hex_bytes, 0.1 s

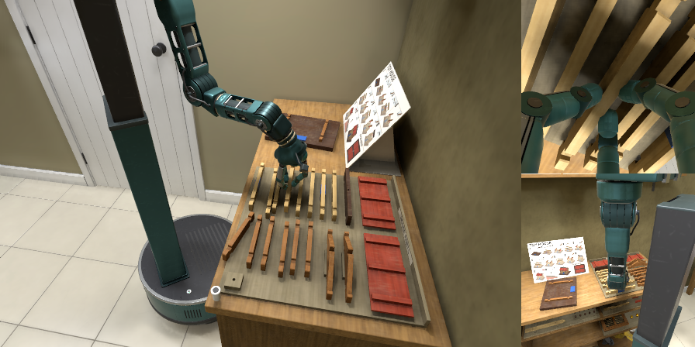R 90 653 777, 1 100 0, -98 1 18, 18, tips 0 -15 152, 16 9 153, -16 9 153. Base. Camera 704, 0 62 78, 100 0 0

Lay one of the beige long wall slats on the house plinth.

8037FD7A2800800800FAF800800800800800800800800800800800800
